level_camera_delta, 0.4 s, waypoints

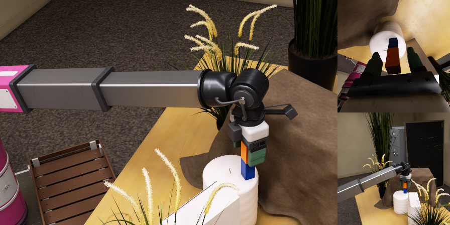R 121 868 920, 1 100 0, 38 0 -92, 62. Camera 1859, -5 62 78, 100 8 0

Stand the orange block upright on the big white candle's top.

R500500500500500500460
